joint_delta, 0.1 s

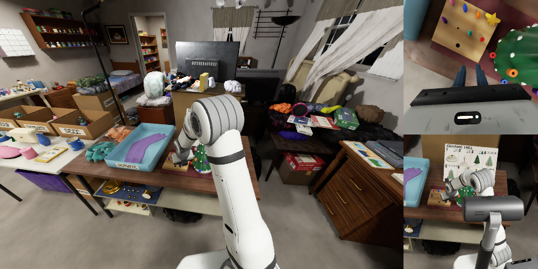R joints -19 27 113 -6 20 10, 589 172 101, 32 7 -94, 23 -97 0, 23. Torso joints 426. Camera 11 138 715, 81 -12 -57, -14 -99 0

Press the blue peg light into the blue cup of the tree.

R490558395474551569500
